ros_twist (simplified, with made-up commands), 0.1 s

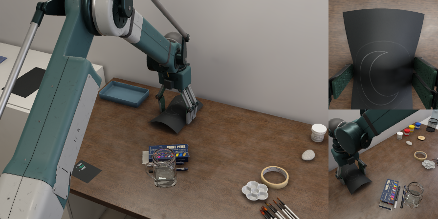R 622 844 16, 0 0 -100, 64 -77 0, 118. Camera 207 -457 1023, 22 78 -59, 95 -31 -5

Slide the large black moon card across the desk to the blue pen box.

twist: {linear: {x: 0.003, y: 0.002, z: 0.017}, angular: {x: 0.00, y: 0.00, z: 0.00}}
gripper: {position: 0.111}
